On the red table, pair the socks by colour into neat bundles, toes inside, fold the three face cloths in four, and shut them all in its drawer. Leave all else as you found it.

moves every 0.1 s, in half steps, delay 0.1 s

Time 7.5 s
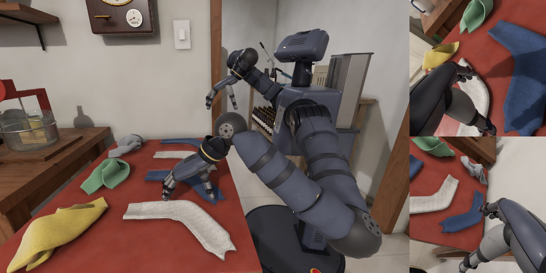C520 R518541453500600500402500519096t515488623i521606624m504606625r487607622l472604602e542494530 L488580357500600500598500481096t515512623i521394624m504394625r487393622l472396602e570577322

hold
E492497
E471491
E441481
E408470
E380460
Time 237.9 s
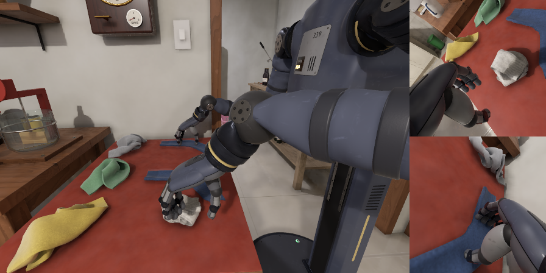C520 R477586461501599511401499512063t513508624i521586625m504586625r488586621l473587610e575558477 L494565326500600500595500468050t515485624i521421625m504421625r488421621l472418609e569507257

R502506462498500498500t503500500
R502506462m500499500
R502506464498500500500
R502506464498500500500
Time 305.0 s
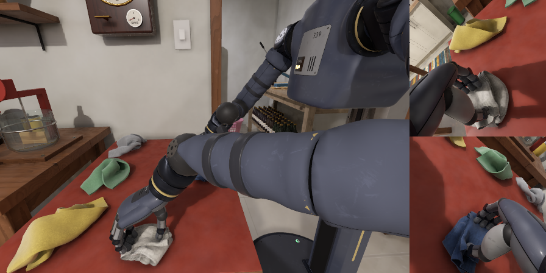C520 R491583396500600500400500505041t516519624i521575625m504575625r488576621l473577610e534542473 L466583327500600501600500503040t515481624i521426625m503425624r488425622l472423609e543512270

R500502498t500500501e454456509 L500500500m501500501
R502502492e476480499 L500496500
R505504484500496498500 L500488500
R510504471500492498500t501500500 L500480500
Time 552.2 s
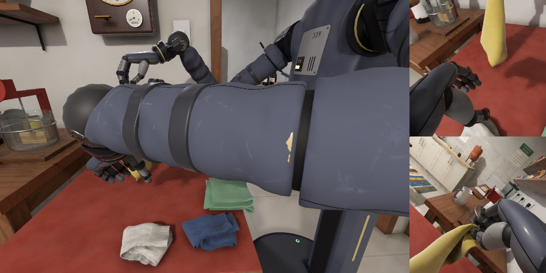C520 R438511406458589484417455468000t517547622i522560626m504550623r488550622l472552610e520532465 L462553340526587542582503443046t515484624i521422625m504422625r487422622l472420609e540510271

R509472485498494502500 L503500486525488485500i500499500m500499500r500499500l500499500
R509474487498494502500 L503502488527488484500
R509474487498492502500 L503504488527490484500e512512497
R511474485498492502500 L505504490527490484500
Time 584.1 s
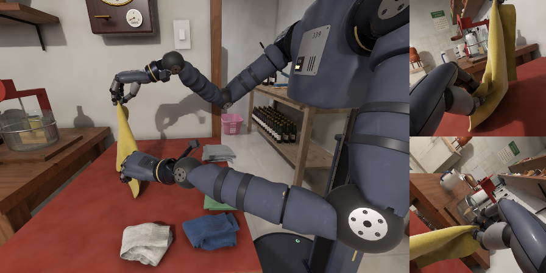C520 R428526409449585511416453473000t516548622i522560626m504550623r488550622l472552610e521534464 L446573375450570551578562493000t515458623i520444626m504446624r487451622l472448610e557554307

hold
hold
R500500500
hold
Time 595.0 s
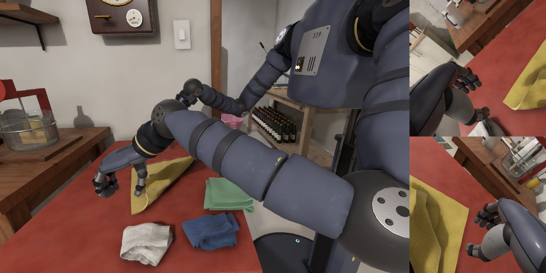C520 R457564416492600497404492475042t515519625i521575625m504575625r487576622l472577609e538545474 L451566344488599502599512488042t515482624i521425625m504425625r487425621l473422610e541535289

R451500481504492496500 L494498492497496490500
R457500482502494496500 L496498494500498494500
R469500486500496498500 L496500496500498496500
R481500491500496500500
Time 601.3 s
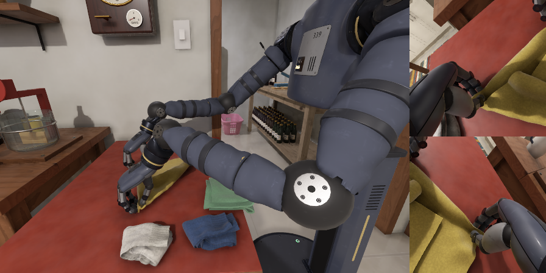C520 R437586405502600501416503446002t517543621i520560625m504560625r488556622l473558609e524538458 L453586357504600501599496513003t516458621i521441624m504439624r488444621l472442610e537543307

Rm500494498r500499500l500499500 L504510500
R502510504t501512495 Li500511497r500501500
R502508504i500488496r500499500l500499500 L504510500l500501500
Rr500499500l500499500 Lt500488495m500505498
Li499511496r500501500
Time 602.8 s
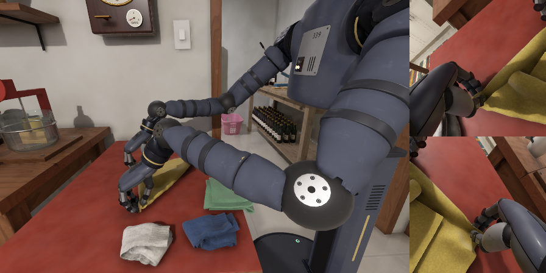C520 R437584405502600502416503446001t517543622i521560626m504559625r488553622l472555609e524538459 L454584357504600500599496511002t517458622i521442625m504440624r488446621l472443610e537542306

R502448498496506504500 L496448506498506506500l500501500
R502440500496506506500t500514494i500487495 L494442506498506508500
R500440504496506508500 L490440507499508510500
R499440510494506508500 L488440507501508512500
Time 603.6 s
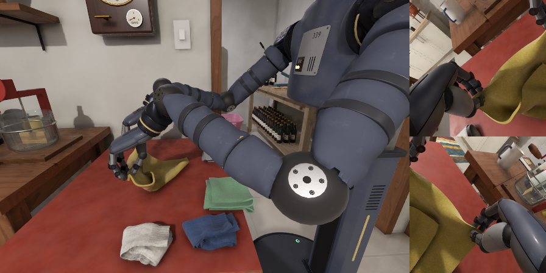C520 R437560408490599495411489455001t517543622i522560625m504559625r488553622l472555609e525537466 L449560360489599499599511501002t517458622i521442625m504440624r488446621l472444610e532537304

R503442514493508512500 L488442509501508514500
R505442514495508512500 L488442509501508514500
R507442514495508512500 L491440511501510514500
R507442514495510512500 L491442511501510514500
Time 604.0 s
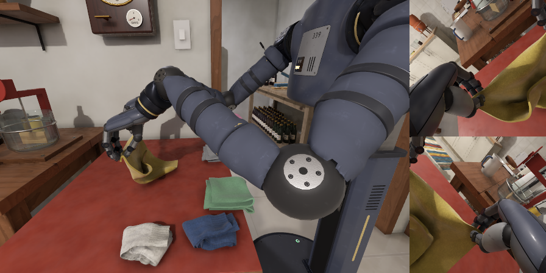C520 R437547411480598492410478461001t517543622i522560626m504559625r488553622l472555609e526537470 L446547362479598501598521495002t517458621i521442625m504440624r488446621l472444610e529534303

R507442514495510510500 L491442511501510514500
R507442514495510510500 L493440510501510512500
R509442514497508512500 L495442510501508512500
R511442511497508510500 L496442508501508512500
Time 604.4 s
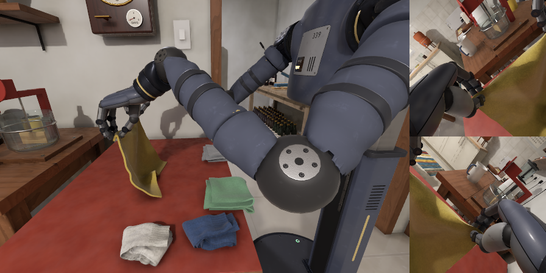C520 R439535414471595490410469469001t517543622i522560626m504559625r488553622l472555609e527537472 L444535365470595503595530488002t517457621i521441625m504440625r488446621l472444610e527530302

R511440511497508510500 L499442510503510510500
R513442511497508510500 L498442508503510510500e486476493
R513448509498508508500 L498448508503508510500
R510456507498508506500 L500454506502506508500
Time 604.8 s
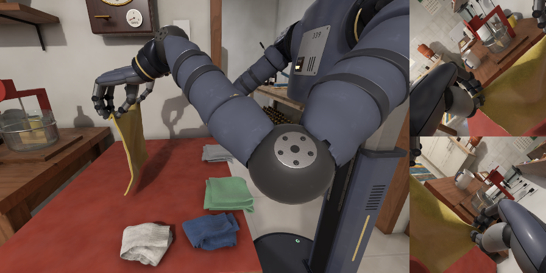C520 R441524416464593489411463474001t517543622i522560626m504559625r488553622l472555609e526536472 L443524367464593506592536483002t517457621i521441625m504440625r488446621l472444610e525527302

R508468506 L500468504500504504500
R504480502500502504500 L500480502500502502500
R502492502 L500492502
R500498500
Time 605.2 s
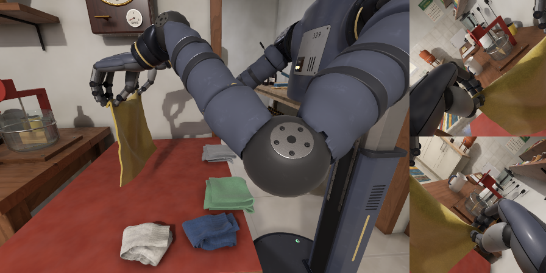C520 R442518417461592490411460477001t517543622i522560626m504559626r488553622l472555609e525534472 L443518368462592508590539481002t517457621i521441625m504440625r488446621l472444610e523525302

L500500500
hold
hold
hold
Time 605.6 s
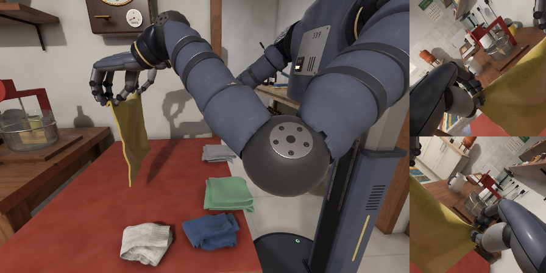C520 R442518417461592490411460477001t517543622i522560626m504559626r488553622l472555609e525534472 L443518368462592508590539481002t517457621i521441625m504440625r488446621l472444610e523525302

hold
hold
hold
hold
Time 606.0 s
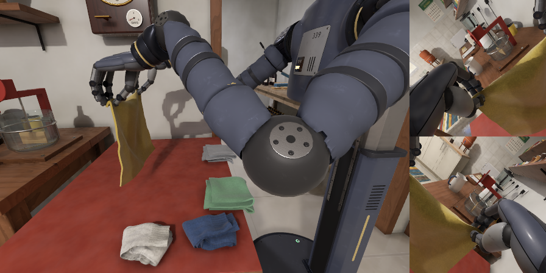C520 R442518417461592490411460477001t517543622i522560626m504559626r488553622l472555609e525534472 L443518368462592508590539481002t517457621i521441625m504440625r488446621l472444610e523525302

hold
hold
hold
hold
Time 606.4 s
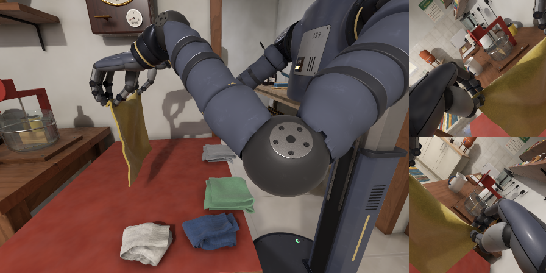C520 R442518417461592490411460477001t517543622i522560626m504559626r488553622l472555609e525534472 L443518368462592508590539481002t517457621i521441625m504440625r488446621l472444610e523525302

hold
hold
hold
hold
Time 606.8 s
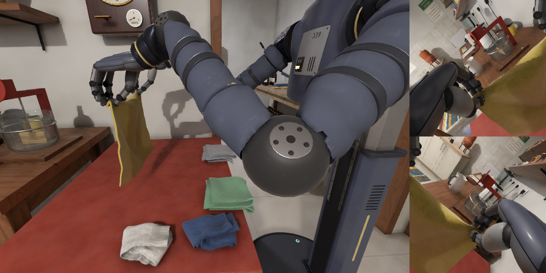C520 R442518417461592490411460477001t517543622i522560626m504559626r488553622l472555609e525534472 L443518368462592508590539481002t517457621i521441625m504440625r488446621l472444610e523525302

hold
hold
hold
hold
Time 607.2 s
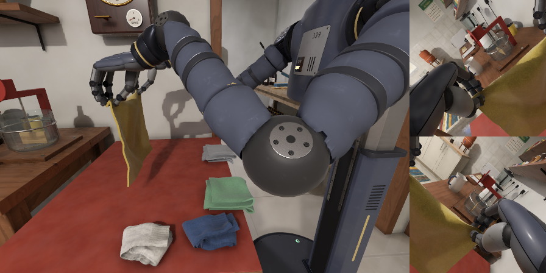C520 R442518417461592490411460477001t517543622i522560626m504559626r488553622l472555609e525534472 L443518368462592508590539481002t517457621i521441625m504440625r488446621l472444610e523525302

hold
hold
hold
hold
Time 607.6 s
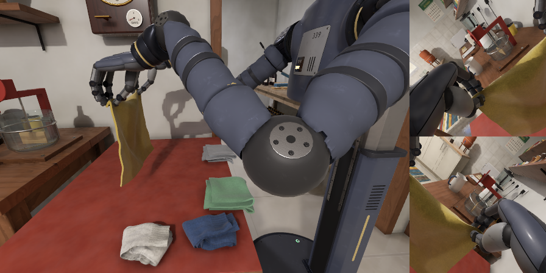C520 R442518417461592490411460477001t517543622i522560626m504559626r488553622l472555609e525534472 L443518368462592508590539481002t517457621i521441625m504440625r488446621l472444610e523525302

hold
hold
hold
hold
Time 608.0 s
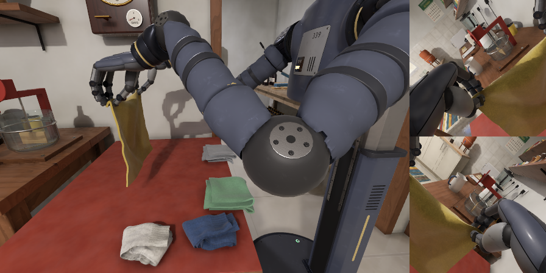C520 R442518417461592490411460477001t517543622i522560626m504559626r488553622l472555609e525534472 L443518368462592508590539481002t517457621i521441625m504440625r488446621l472444610e523525302

hold
hold
hold
hold
hold
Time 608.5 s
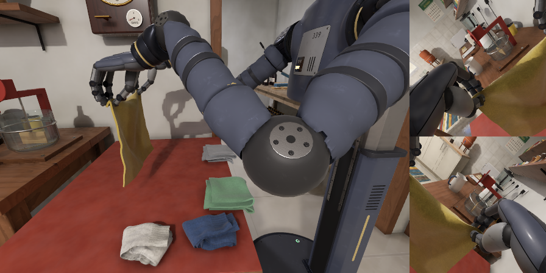C520 R442518417461592490411460477001t517543622i522560626m504559626r488553622l472555609e525534472 L443518368462592508590539481002t517457621i521441625m504440625r488446621l472444610e523525302

R496504498 L494504500500500502500
R490508497498500500500 L486508499
R482518493 L480518499500500502500
R482526493 L480526499
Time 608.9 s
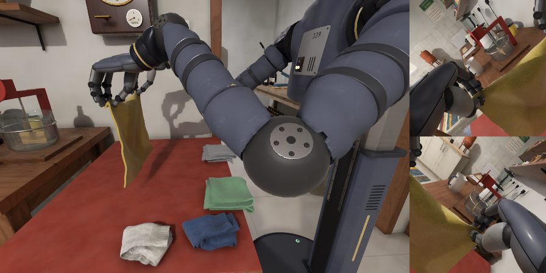C520 R440519416461592490411460477001t517543622i522560626m504559626r488553622l472555609e525535472 L441519367461592507590540481002t517457621i521441625m504440625r488446621l472444610e523525302

R496536494 L496536500
R516540497500500500500 L514540501
R532538500500500498500 L532538502500502498500
R540534502500500496500 L540534502
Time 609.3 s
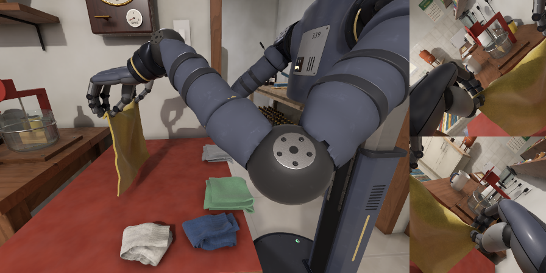C520 R441527415462592490411460477001t517543622i522560626m504559626r488553622l472555609e529539472 L441527368461592508590540481002t517457621i521441625m504440625r488446621l472444610e527529301

R544530502 L546530499500500496500
R546528501502500498500 L546530501
R546530501e533518520 L544528502
R544534502 L542532502e527516484
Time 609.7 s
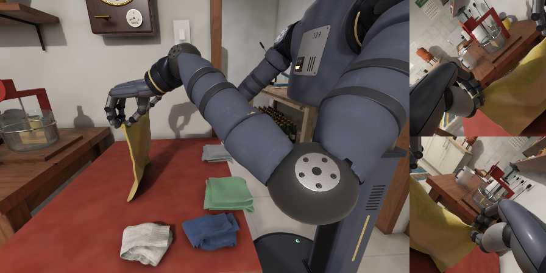C520 R450533416463592490410462477001t517543622i522560626m504559626r488553622l472555609e536543475 L451533368463592508590538481002t517457621i521441625m504440625r488446621l472444610e533534298

R540536502 L540536502
R538538502 L540538502
R538538502 L538538500
R538538500 L538540502
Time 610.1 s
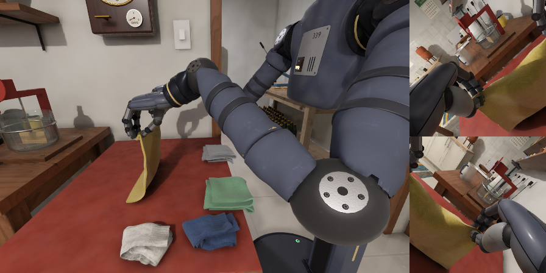C520 R459541416463593490410462477001t517543622i522560626m504559626r488553622l472555609e545548479 L460541368463592508590538481002t517457621i521441625m504440625r488446621l472444610e539538295

R538538500500500498500 L538540502
R538538502 L538538502
R538538502 L538536502
R538538502 L538538502
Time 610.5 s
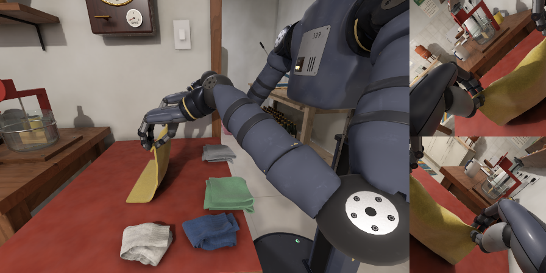C520 R467549416464593490410463477001t517543622i522560626m504559626r488553622l472555609e555551481 L468549368463592508590538481002t517457621i521441625m504440625r488446621l472444610e547542293

R540536500 L540536502
R540536500 L540536500
R536534500 L536532500e531506488
R530530502 L530528500
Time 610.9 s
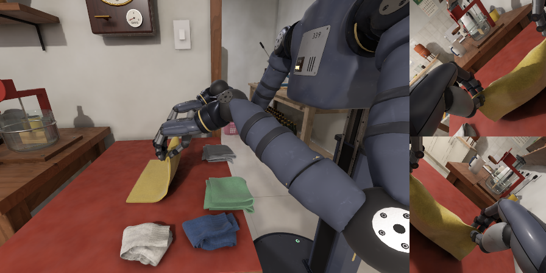C520 R475557416464593490410463477001t517543622i522560626m504559626r488553622l472555609e564553483 L476557368463592508590538481002t517457621i521441625m504440625r488446621l472444610e555545291

R522520501 L522522501
R514512501 L514514501
hold
hold
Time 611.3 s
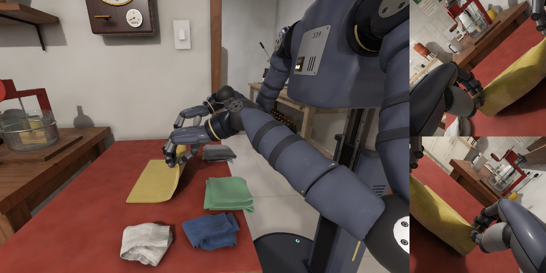C520 R479561416464593490410463477001t517543622i522560626m504559626r488553622l472555609e569554484 L480561368463592508590538481002t517457621i521441625m504440625r488446621l472444610e558546291

hold
hold
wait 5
R496500498 L496500500500500498500
R490500499500500498500 L488500499500500496500
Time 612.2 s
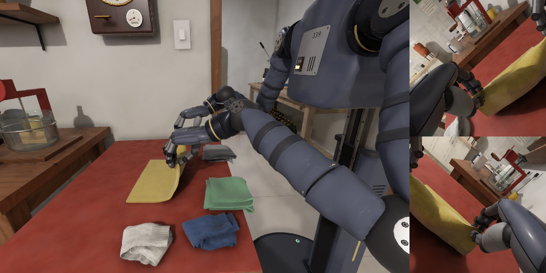C520 R479561416464593490410463477001t517543622i522560626m504559626r488553622l472555609e568554484 L480561368463593508591537481002t517457621i521441625m504440625r488446621l472444610e558546291

R480502499502502494500 L478500497500500494500
R470502500504502492500 L468502498497502490500
R462504500503502490500 L460504498497502488500
R458504500503502488500 L456504498497500488500
